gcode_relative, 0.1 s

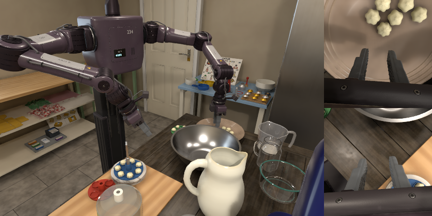R 438 -122 155, 27 46 -85, 87 -50 1, 35. L 515 305 55, 0 0 -100, 77 -63 0, 30. Base. Camera 1023 -602 618, -65 63 -43, 70 72 0

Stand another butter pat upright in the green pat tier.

T2 G91 G1 X8.0 Y5.8 Z0.1
